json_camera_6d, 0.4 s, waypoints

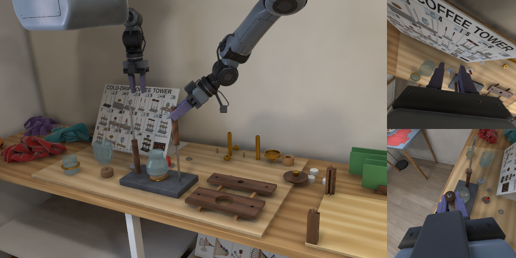R -59 -48 1168, -76 62 21, 0 -33 94, 20. L -230 -163 1509, 6 95 32, 96 3 -26, 35. Base. Camera 611, -7 -94 -33
{"right": {"position": [-0.059, -0.048, 1.168], "rotation": [-0.654, -0.715, -0.247, 0.001, -0.327, 0.945], "gripper": 0.020}, "left": {"position": [-0.230, -0.163, 1.509], "rotation": [0.258, -0.325, 0.910, 0.964, 0.029, -0.263], "gripper": 0.035}, "base": [0.000, 0.000, 0.000]}

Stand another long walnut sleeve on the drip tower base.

{"right": {"position": [-0.054, 0.034, 1.196], "rotation": [-0.658, -0.710, -0.251, 0.001, -0.334, 0.943], "gripper": 0.000}, "left": {"position": [-0.230, -0.163, 1.509], "rotation": [0.258, -0.324, 0.910, 0.964, 0.030, -0.263], "gripper": 0.035}, "base": [0.000, 0.000, 0.000]}
